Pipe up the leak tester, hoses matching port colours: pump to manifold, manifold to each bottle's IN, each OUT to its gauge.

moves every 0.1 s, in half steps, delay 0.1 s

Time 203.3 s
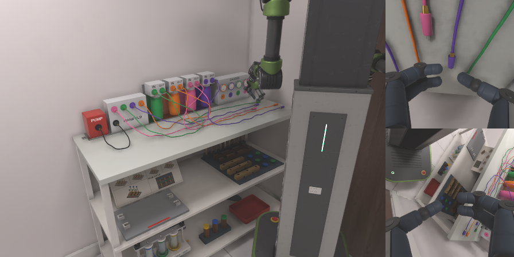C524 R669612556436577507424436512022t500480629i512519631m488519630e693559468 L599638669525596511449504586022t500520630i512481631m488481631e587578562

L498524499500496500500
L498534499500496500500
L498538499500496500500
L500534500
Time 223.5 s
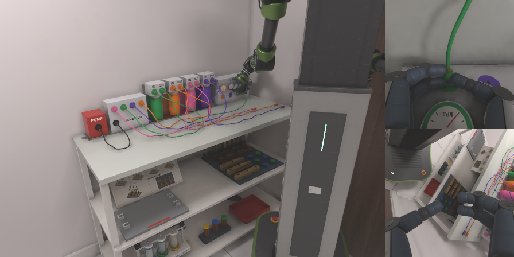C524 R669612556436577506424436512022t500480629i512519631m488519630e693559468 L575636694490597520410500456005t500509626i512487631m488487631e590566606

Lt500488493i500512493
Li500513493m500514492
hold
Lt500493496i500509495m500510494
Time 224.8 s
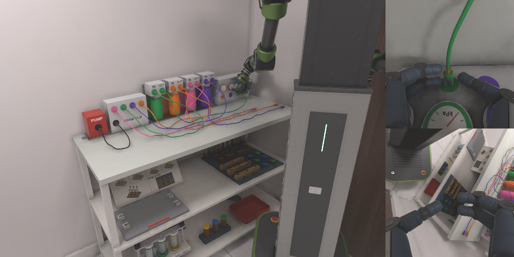C524 R669612556436577506424436512022t500480629i512519631m488519630e693559468 L576635694490597520410500456022t500520630i512481631m488481630e590566605

L513462470500522500500
L518464463500532500500
L519474458501542498500
L517482459501546498500
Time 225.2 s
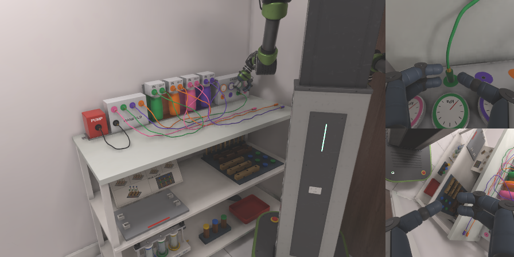C524 R669612556436577507424436512022t500480629i512519631m488519630e694559468 L579629688494597522404500472022t500520630i512482631m488481630e590571595

L514492457502548500500
L514498457502546500500
L514504457502546500500
L514506455501548498500
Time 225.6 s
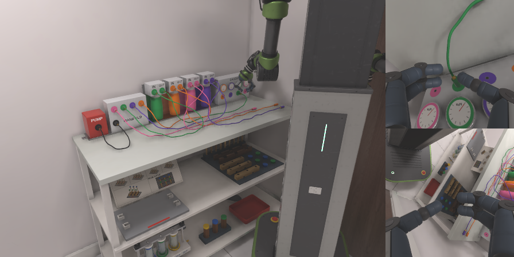C524 R669612556436577506424436512022t500480629i512519631m488519630e693559468 L581628681501597523400501501022t500520630i512482631m488481630e589575582

L513510453501548498500
L513512452501548498500
L512516448501546498500
L513516443501548498500
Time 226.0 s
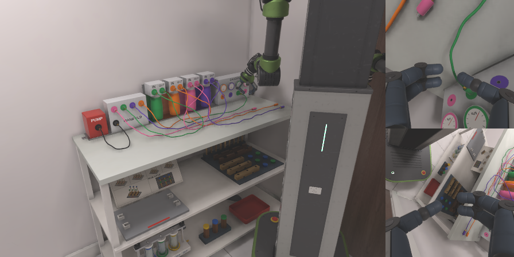C524 R669612556436577507424436512022t500480629i512519631m488519630e693559468 L584631673509597522405502530022t500520630i512482631m488481630e588578569

L513516437503548497500
L515512435503548497500
L515508435503546497500
L515502437501546498500
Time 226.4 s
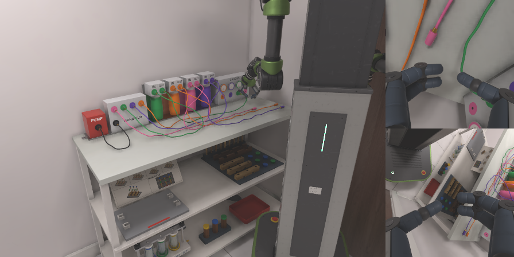C524 R669612556436577507424436512022t500480629i512519631m488519630e693559468 L587633662517597520417503556022t500520630i512482631m488481630e587578555

L515502445501548498500
L515504453501548498500
L514512466501544498500
L510520475501538498500
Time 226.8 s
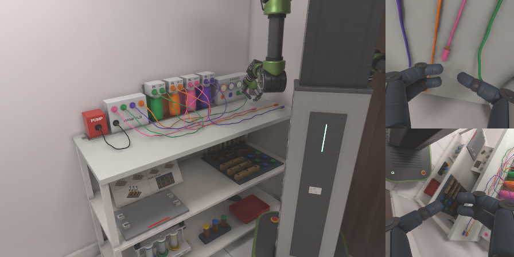C524 R669612556436577507424436512022t500480629i512519631m488519630e693559468 L590634653523596515437503577022t500520630i512482631m488481630e587577545

L507524486500530500500
L502522491500520500500
L500514498500512500500
hold
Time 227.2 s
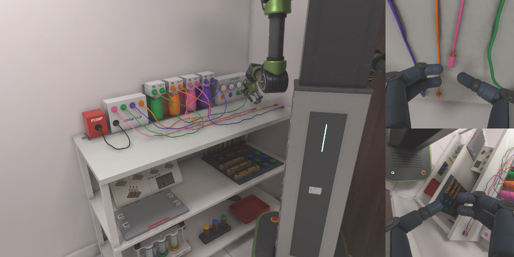C524 R669612556436577507424436512022t500480629i512519631m488519630e693559468 L591638651525596511449503586022t500520630i512482631m488481630e587577543

L500502500
hold
hold
L500512500
L500526502
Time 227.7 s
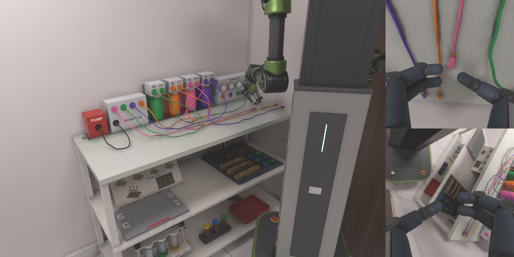C524 R669612556436577507424436512022t500480629i512519631m488519630e693559468 L591638651525596511449503586022t500520630i512482631m488481630e587577544

L499538504
L499540502
L499536502
L500530500
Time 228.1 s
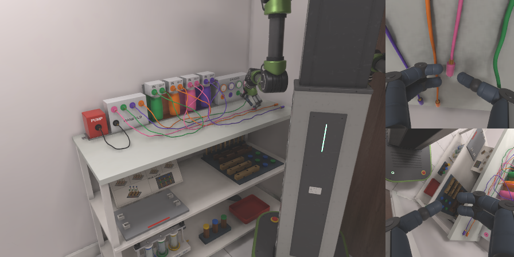C524 R669612556436577507424436512022t500480629i512519631m488519630e693559468 L590645652525596511449504586022t500520630i512482631m488481630e587577545

L500524500
L500518498
L500510500
hold
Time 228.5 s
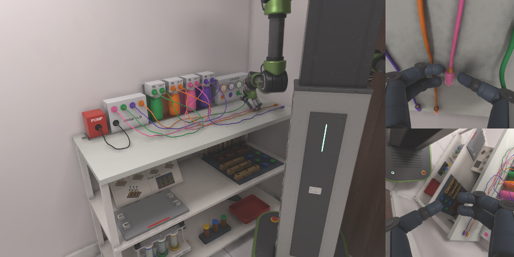C524 R669612556436577507424436512022t500480629i512519631m488519630e693559468 L591649652525596511449503586022t500520630i512482630m488481630e587577546

hold
hold
hold
hold
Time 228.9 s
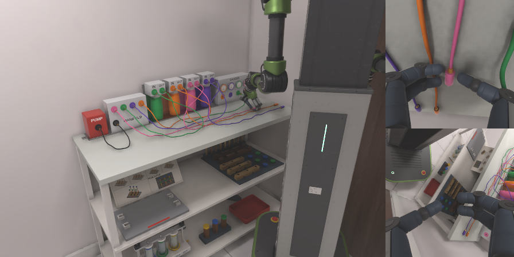C524 R669612555436577507424436512022t500480629i512519631m488519630e693559468 L591649652525596511449503586022t500520629i512482630m488481630e587577546

Lt500496500i500504500m500504500
Lt500495500i500505500m500505500
Lt500495500
Lt500495500i500505500m500505500
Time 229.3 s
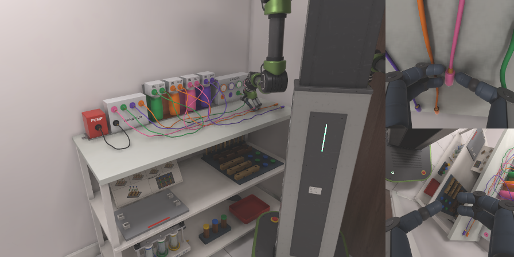C524 R669612555436577507424436512022t500480629i512519631m488519630e693559468 L591649652525596511449504586014t500516629i512485630m488485630e587578546

Lt500495500i500505500m500505500
Lt500495500m500505500
Lt500499500i500501500m500501500
Lt500493496i500505498m500506497
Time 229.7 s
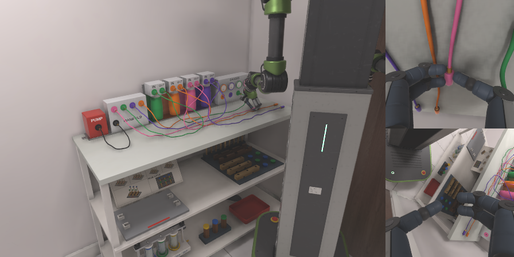C524 R669612555436577507424436512022t500480629i512519631m488519630e693559468 L591648652525596511449503586009t500513630i512487631m488487631e587577546

Lt500487491i500510495m500511494
Lt500483487i500514493m500514492
Li500513493
Lt500486491
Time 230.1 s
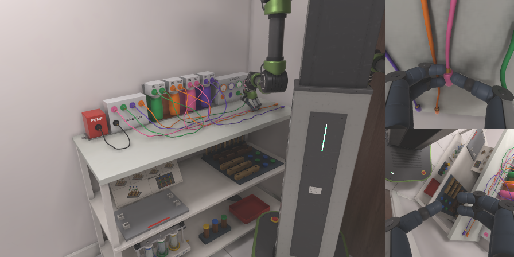C524 R669612556436577507424436512022t500480629i512519631m488519630e693559468 L591649652525596511449504586005t500509626i512487630m488487631e587578546

Lt500487492
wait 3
L498500500
L498484500500496500500
L500468502500490500500
L501460504500478500500
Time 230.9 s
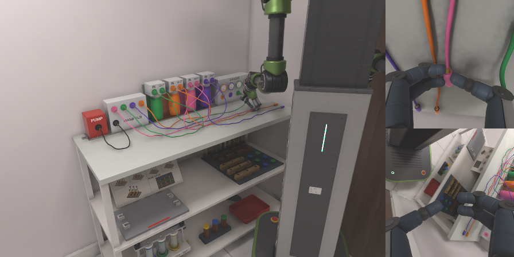C524 R669612556436577507424436512022t500480629i512519631m488519630e693559468 L590647652525596511448504585005t500509626i512487631m488487631e587577545

L504460507500468498500
L503468512498458499500
L504476516498454500500
L503484520498452500500
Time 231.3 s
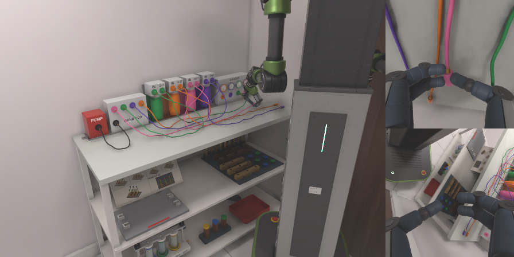C524 R669612556436577507424436512022t500480629i512519631m488519630e693559468 L591641653523596515432505573005t500509626i512487631m488487631e586578547

L503490522498452500500
L501494522498452499500
L500494527498454499500
L501496529498454500500
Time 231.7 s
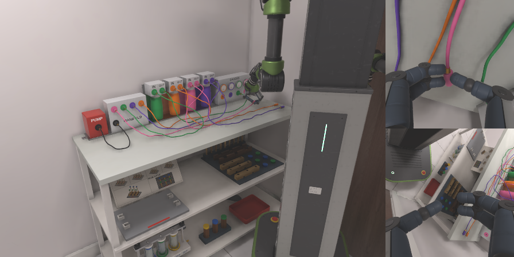C524 R669612556436577507424436512022t500480629i512519631m488519630e693559468 L591639657518596520414505551005t500509626i512487631m488487631e586578553

L500498535498454500500
L502498543498452500500
L503496555498452500500
L507492570496452501500
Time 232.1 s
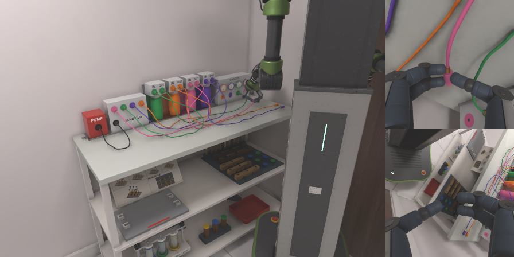C524 R669612556436577507424436512022t500480629i512519631m488519630e693559468 L591639664512596524403506524005t500509626i512487631m488487631e588578564

L513486585496452501500
L521482592496454501500
L526480590496454501500
L526482580496454501500
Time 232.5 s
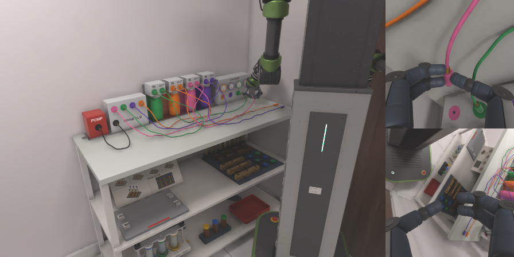C524 R669612556436577507424436512022t500480629i512519631m488519630e693559468 L594637679504597524400506495005t500509626i512487631m488487631e592574585

L521486567498452500500
L511494553500456498500
L500500541500460498500
L493502531500470498500
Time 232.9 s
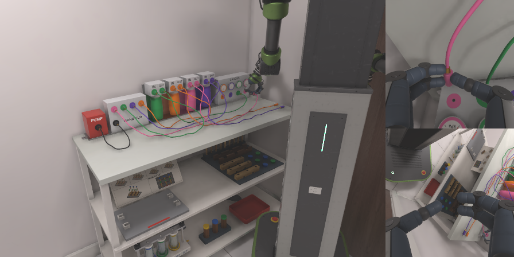C524 R669612556436577507424436512022t500480629i512519631m488519630e694559468 L597635691498597523406506467005t500509626i512487631m488487631e596567602

L491502523500480500500
L493502512500490500500
hold
hold
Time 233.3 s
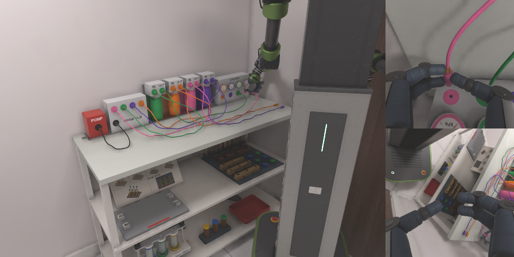C524 R669612556436577507424436512022t500480629i512519631m488519630e694559468 L595636695495597522410506456005t500509626i512487631m488487631e597564607

hold
L493498506
L485498516
L481496523
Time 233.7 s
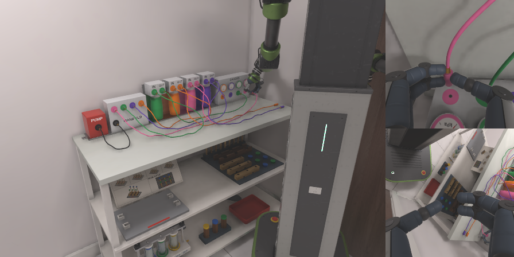C524 R669612556436577507424436512022t500480629i512519631m488519630e694559468 L594636696495597522410506456005t500509626i512487631m488487631e597564608

L480498526
L484498520500498500500
L488498517
L489498513
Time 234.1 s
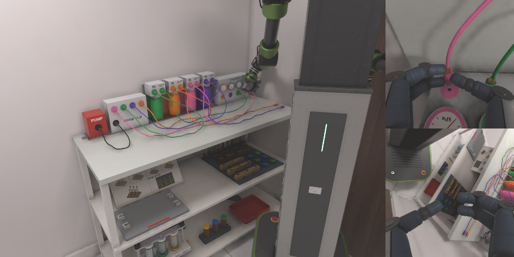C524 R669612556436577507424436512022t500480629i512519631m488519630e693559468 L592636700495597522411506455005t500509626i512487631m488487631e596561613

L489498513
L486496518
L484498520
L480496530
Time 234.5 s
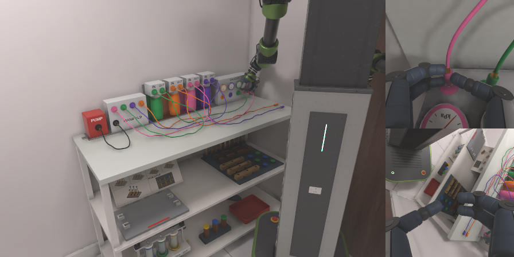C524 R669612556436577507424436512022t500480629i512519631m488519630e694559468 L590636702495598522411506455005t500509626i512486631m488487631e596558616

L476496535
L477496532
L483498525
L493496512
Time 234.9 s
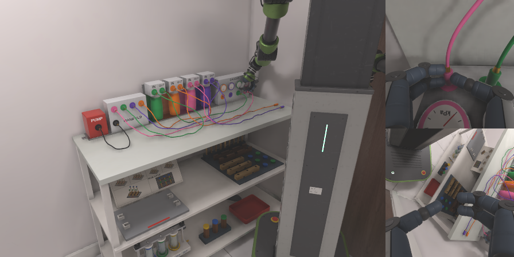C524 R670612555436577507424436512022t500480629i512519631m488519630e694559468 L589636704495598521410505456005t500509626i512486631m488487631e595556619

L500496500
L503496495
L504496491
L504496491
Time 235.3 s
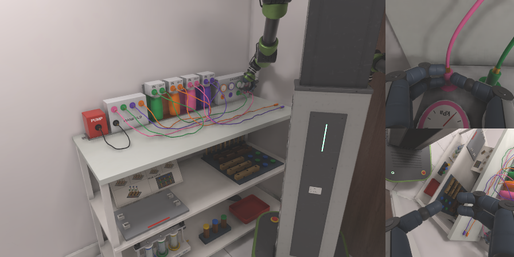C524 R669612556436577506424436512022t500480629i512519631m488519630e693559468 L589636704495597523411506455005t500509626i512486631m488487632e595558616

hold
Lt500489493i500512493m500513492
Lt500487492i500514492m500515491
hold
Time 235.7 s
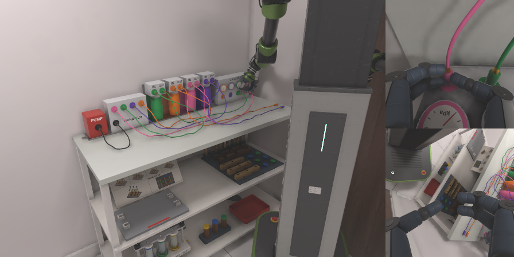C524 R669612556436577506424436512022t500480629i512519631m488519630e694559468 L589636704495597523411506455005t500509627i512487631m488487632e595558616

L502498493t500488492i500513492m500514491
Lt500493495i500509494m500510493
Lt500503500i500501498m500501497
Lt500510503i500495500m500495499
Lt500511503i500494500m500494499
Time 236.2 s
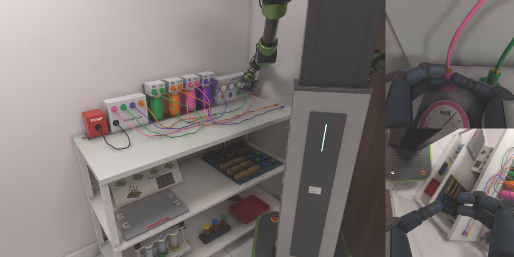C524 R669612556436577507424436512022t500480629i512519631m488519630e694559468 L589636703495597522411506455009t500512627i512486630m488486630e595558616

Lt500510503i500494500m500494500
Lt500504501i500497500m500497500
hold
L501496498t500499500
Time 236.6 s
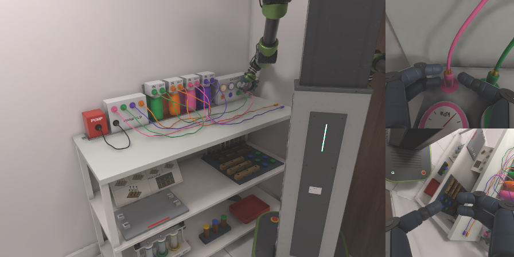C524 R669612556436577507424436512022t500480629i512519631m488519630e694559468 L590636703495597522411506455023t500521630i512481631m488481630e595559616

L504484493500504500500i500501500
L511472485500510500500
L518466479500520500500
L524468471500530502500
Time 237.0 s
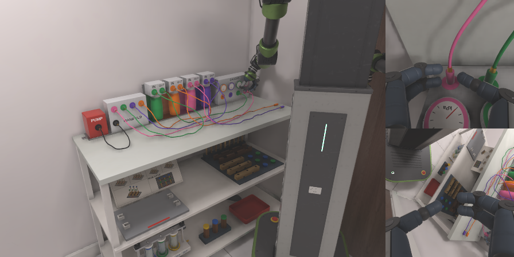C524 R669612556436577507424436512022t500480629i512519631m488519630e694559468 L591632701496597522408506460021t500520630i512482631m488481630e596561612

L526476471500538502500
L530486470500542502500
L530494472500542502500
L530500470502544501500
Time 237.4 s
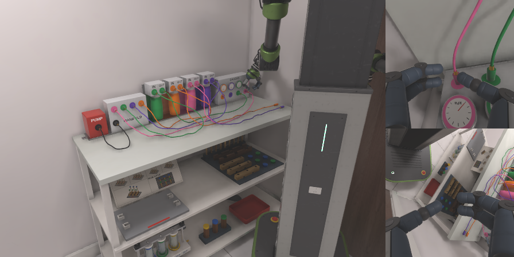C524 R669612556436577507424436512022t500480629i512519631m488519630e693559468 L596629696501597523402505483021t500520630i512482631m488481630e596567602

L530502470502544501500
L532506470502544501500
L532506470502544501500
L535510467502544500500
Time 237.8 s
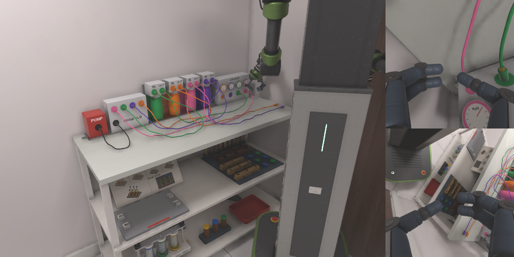C524 R669612556436577507424436512022t500480629i512519631m488519630e693559468 L602630691506597523401504510021t500520630i512482631m488481630e595571593

L537510464502544500500
L538510462502544500500
L541510459502544500500
L546510454501544498500
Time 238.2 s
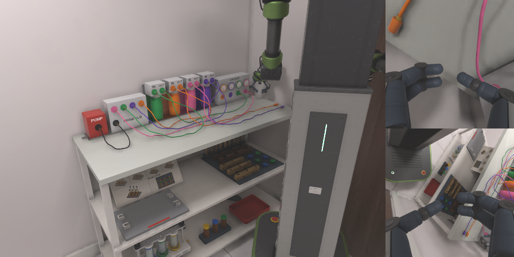C524 R669612556436577506424436512022t500480629i512519631m488519630e693559468 L609632685512597522407503537021t500520630i512482631m488481630e594575584

L555506445501544498500
L559502440501544498500
L563498437503544497500
L561496438503544497500
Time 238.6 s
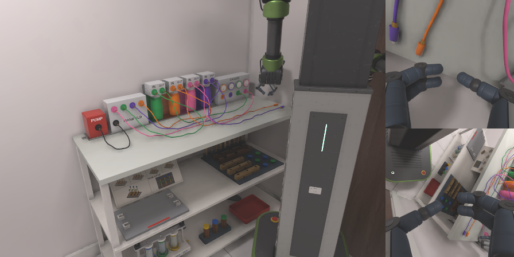C524 R669612556436577507424436512022t500480629i512519631m488519630e693559468 L619633675518597518420504560021t500520630i512482631m488481630e593577574

L553500446501544498500
L541506457501544498500
L530516472501540498500
L518522481501536498500
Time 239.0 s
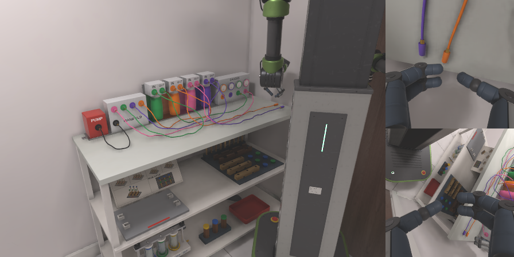C524 R669612556436577507424436512022t500480629i512519631m488519630e693559468 L628634667524596514439504579021t500520630i512482631m488481630e590578567

L510524489500526500500
L503520495500518500500
hold
hold
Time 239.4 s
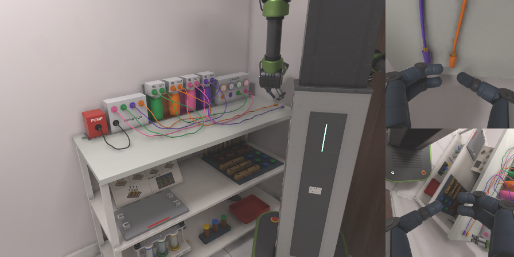C524 R669612556436577507424436512022t500480629i512519631m488519630e693559468 L629638666525596511450504587021t500520630i512482631m488481630e590578565

L500500498
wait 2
L498512500
L499526502500498500500
L499538502500496500500
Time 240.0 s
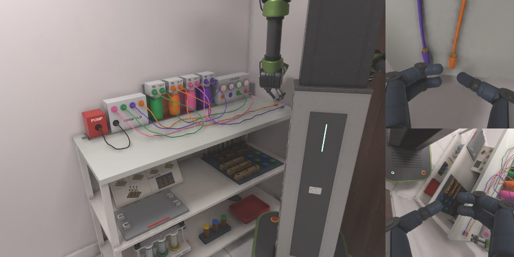C524 R669612556436577507424436512022t500480629i512519631m488519630e693559468 L629639666525596511450504587021t500520630i512482631m488481630e590578566

L499540502
L499536502500496500500
L498530500
L498524499
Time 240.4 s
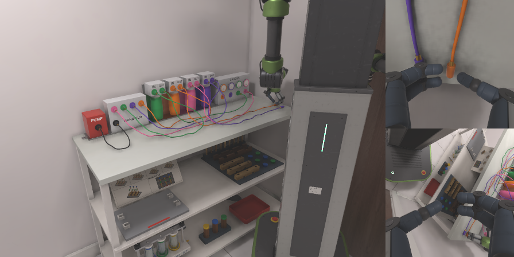C524 R669612556436577507424436512022t500480629i512519631m488519630e693559468 L629646667525596511448504585021t500520630i512482631m488481630e591578567

L500518498
L500512498
hold
hold
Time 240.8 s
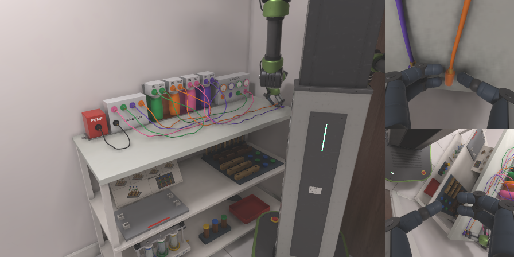C524 R669612556436577507424436512022t500480629i512519631m488519630e693559468 L629649667525596511448504585021t500519629i512482630m488481630e591578568

Li500499500
hold
Lt500496500i500504500m500504500
L500502498t500495500m500505500
hold
